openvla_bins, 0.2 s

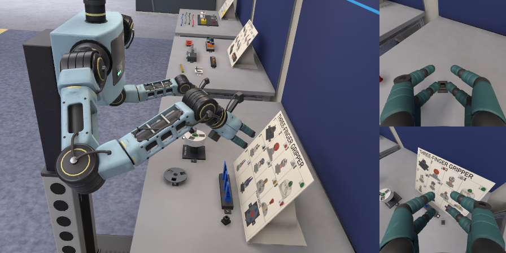R 151 28 965, 58 35 74, 60 43 -68, 27, tips 19 -22 131, 19 22 131, -19 21 131, -19 -22 131. L 106 -108 1649, 63 37 69, 52 46 -72, 28, tips 19 22 131, 19 -22 131, -19 -13 130, -19 13 130. Base. Camera 837, 6 -86 -50

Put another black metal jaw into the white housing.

128 128 128 128 128 128 63 128 128 128 128 128 128 128 128 128 128 128 128 126 137 88 127 146 137 63 128 128 128 128 128 128 128 128 128 128 128 128 128 128 128
